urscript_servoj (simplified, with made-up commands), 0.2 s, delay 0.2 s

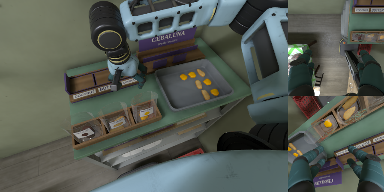R joints 108 28 -99 113 95 -92 22, 415 -80 1052, 15 -17 -97, 49 87 -8, 57, tips 18 -37 131, 19 36 131, -19 37 131, -19 -37 131. L joints 154 75 -115 117 122 -115 136, 329 320 1220, 0 0 -100, 0 -100 0, 112, tips 19 66 131, 19 -66 131, -19 -66 131, -19 66 131. Torso joints 730. Base. Head -20 57. Camera 118 -22 1416, 51 -19 -84, -34 -94 0
right: servoj([1.8930, 0.4905, -1.7303, 1.9707, 1.6585, -1.6095, 0.3800])
right: rq_move(125)
right: set_thumb([0.018, -0.037, 0.131])
right: set_index([0.019, 0.036, 0.131])
right: set_middle([-0.019, 0.037, 0.131])
right: set_ring([-0.019, -0.037, 0.131])
left: servoj([2.6923, 1.3129, -2.0150, 2.0448, 2.1308, -2.0125, 2.3685])
left: rq_move(0)
left: set_thumb([0.019, 0.066, 0.131])
left: set_index([0.019, -0.066, 0.131])
left: set_middle([-0.019, -0.066, 0.131])
left: set_ring([-0.019, 0.066, 0.131])
set_torso([0.730])
set_base([0.000, 0.000, 0.0000])
set_head([-0.3492, 1.0011])

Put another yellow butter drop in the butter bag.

right: servoj([1.9506, 0.7624, -1.8500, 2.0716, 1.5304, -1.6706, 0.4722])
right: rq_move(123)
right: set_ring([-0.019, -0.036, 0.131])
left: servoj([2.6924, 1.3119, -2.0149, 2.0442, 2.1303, -2.0132, 2.3683])
